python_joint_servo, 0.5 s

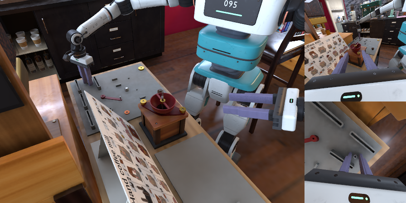R joints 66 67 -84 56 -89 72 -17, 455 -593 802, 0 0 -100, 10 -100 0, 30. L joints 41 73 -50 105 -33 55 -82, 436 163 1037, 13 -95 -29, -99 -13 -1, 54. Torso joints 386. Base. Camera 933 272 1455, -57 -48 -66, -62 78 -3
right.servo_j([1.152, 1.161, -1.463, 0.973, -1.545, 1.249, -0.301])
right.gripper.move(0.030)
left.servo_j([0.710, 1.267, -0.865, 1.841, -0.578, 0.951, -1.438])
left.gripper.move(0.054)
torso.move(0.386)
base.move(0.000, 0.000, 0.000)

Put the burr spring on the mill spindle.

right.servo_j([1.174, 1.183, -1.459, 1.014, -1.557, 1.276, -0.283])
right.gripper.move(0.000)
left.servo_j([0.710, 1.268, -0.865, 1.841, -0.577, 0.951, -1.439])
